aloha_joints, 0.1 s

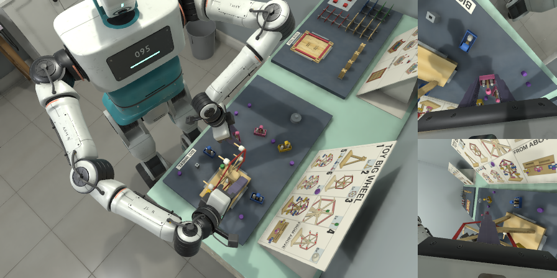R joints 73 14 -63 43 -58 83 7, 570 28 186, -22 84 -50, 13 -48 -87, 0. L joints 105 18 -123 116 -98 80 -23, 395 152 64, 18 35 -92, -87 49 1, 43. Torso joints 364. Base. Camera 744 -178 972, -39 24 -89, 60 80 -5
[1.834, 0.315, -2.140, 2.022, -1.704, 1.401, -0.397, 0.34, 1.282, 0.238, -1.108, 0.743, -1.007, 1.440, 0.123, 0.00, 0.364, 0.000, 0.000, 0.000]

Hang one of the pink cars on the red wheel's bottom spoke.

[1.835, 0.211, -2.103, 1.963, -1.760, 1.341, -0.642, 0.26, 1.285, 0.239, -1.108, 0.746, -1.006, 1.441, 0.126, 0.00, 0.362, 0.000, 0.000, 0.000]
